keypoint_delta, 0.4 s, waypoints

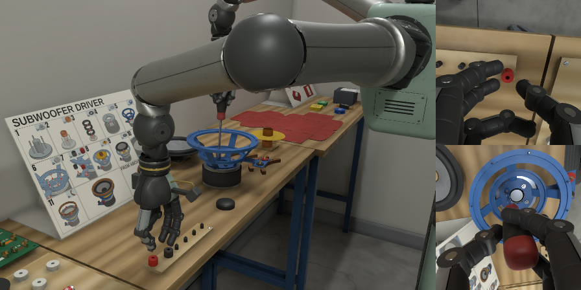R 14 273 1239, 1 100 -8, 83 -5 -56, 24, tips 0 -13 145, 23 1 142, 0 29 151, -23 4 144. L -108 458 749, 1 100 -1, -48 0 -88, 18, tips 0 18 145, 23 -15 147, 0 -17 146, -23 20 108. Base. Camera 1380, 1 32 95, 100 -3 0

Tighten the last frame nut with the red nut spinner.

R504501500512499498478500504t500504499i500501501m500491498r500493496 L500500500503500503498500496t500500500i500500500m500500500r500500500 B500500500
